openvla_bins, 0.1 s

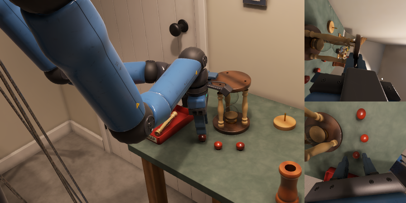R 153 73 1112, 19 83 53, -20 56 -81, 42. L 191 -69 1133, 89 14 -43, -12 -85 -52, 13. Base. Camera 718, -12 -84 -52

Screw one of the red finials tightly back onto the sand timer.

128 131 130 127 128 133 113 128 128 128 128 128 128 1 128 128 128
